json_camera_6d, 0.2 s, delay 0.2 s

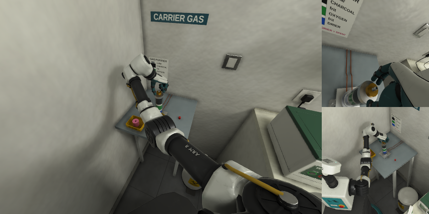R -12 -94 712, -1 74 67, 83 -37 42, 41, tips 13 19 124, 25 75 125, 6 75 125, -10 41 59, -22 41 53. Base. Head -25 40. Camera 618, 1 -74 -67
{"arm": {"position": [-0.012, -0.094, 0.712], "rotation": [-0.556, -0.561, 0.613, 0.831, -0.368, 0.417], "gripper": 0.041, "thumb": [0.013, 0.019, 0.124], "index": [0.025, 0.075, 0.125], "middle": [0.006, 0.075, 0.125], "ring": [-0.010, 0.041, 0.059], "little": [-0.022, 0.041, 0.053]}, "base": [0.000, 0.000, 0.000], "head": [-0.433, 0.704]}

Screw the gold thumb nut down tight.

{"arm": {"position": [-0.011, -0.093, 0.713], "rotation": [-0.980, -0.141, 0.141, 0.199, -0.653, 0.730], "gripper": 0.040, "thumb": [0.015, 0.019, 0.124], "index": [0.024, 0.075, 0.126], "middle": [0.006, 0.075, 0.125], "ring": [-0.010, 0.040, 0.065], "little": [-0.022, 0.040, 0.058]}, "base": [0.000, 0.000, 0.000], "head": [-0.432, 0.704]}
